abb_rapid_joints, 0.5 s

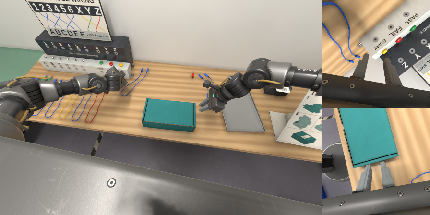R joints 85 30 -111 97 -44 2 -116, 522 -112 150, 2 42 -91, 100 2 3, 21. L joints 52 46 -83 89 -5 -59 40, 674 379 129, 77 27 -57, 30 64 71, 34. Torso joints 861. Base. Camera 119 15 742, 52 10 -85, 20 -98 0
T_ROB_R: MoveAbsJ [84.6,29.6,-110.8,96.9,-43.8,1.6,-116.1], vmax, fine, tool0;
T_ROB_R: g_MoveTo 20.6;
T_ROB_L: MoveAbsJ [52.3,45.9,-83.0,89.1,-4.6,-58.8,39.9], vmax, fine, tool0;
T_ROB_L: g_MoveTo 34.0;
Set_torso [860.8];
Set_base [0.0,0.0,0.0];

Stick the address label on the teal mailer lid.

T_ROB_R: MoveAbsJ [84.7,29.8,-110.8,97.2,-43.7,1.5,-116.1], vmax, fine, tool0;
T_ROB_L: MoveAbsJ [52.3,45.6,-83.0,89.1,-4.6,-59.2,39.8], vmax, fine, tool0;
Set_base [29.9,-3.5,-13.7];
